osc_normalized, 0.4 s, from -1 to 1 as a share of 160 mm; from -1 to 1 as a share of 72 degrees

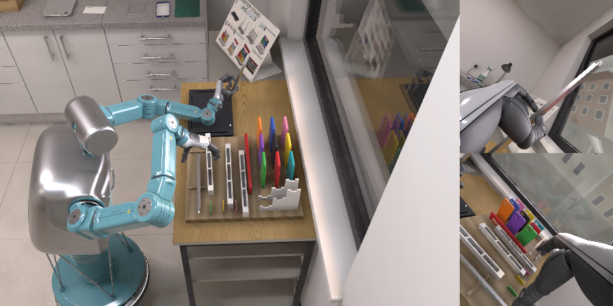R 539 -73 274, 0 0 -100, 100 0 0, 96, tips 15 -12 123, 21 106 124, 4 106 125. L 785 458 165, 97 24 9, 25 -85 -46, 1, tips 18 -33 107, 19 -56 108, 6 -41 65. Base. Camera 460 -1119 1466, 12 66 -75, 98 -18 0

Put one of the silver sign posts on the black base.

[0.000, 0.000, 0.000, 0.000, 0.000, 0.000, -1.00, 0.000, 0.000, 0.000, 0.000, 0.000, 0.000, 0.000, 0.000, 0.000, -0.001, 0.003, -0.002, 0.009, -0.006, -0.002, 1.00, 0.000, 0.000, 0.000, 0.000, 0.000, 0.000, 0.000, 0.000, 0.000, 0.000, 0.000, 0.000]
